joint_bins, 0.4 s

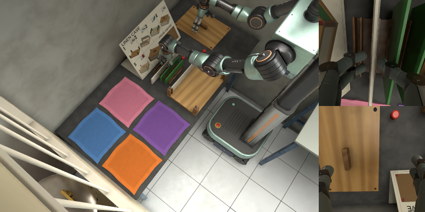R joints 34 -13 62 -11 -96 -84, 585 -124 963, 0 0 -100, 0 100 0, 126, tips 0 -75 146, 12 74 147, -12 74 147. L joints 38 -2 41 -2 -76 2, 614 216 883, 6 0 -100, -100 0 -6, 17, tips 0 18 145, 12 -16 147, -12 -16 147. Torso joints 889. Base. Camera 62 920 2368, 25 -28 -93, -79 -62 -2

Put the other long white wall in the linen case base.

128 128 128 128 128 128 255 128 128 128 128 128 128 128 128 128 129 128 125 128 131 128 34 128 128 128 128 128 128 128 128 128 128 128 128 128
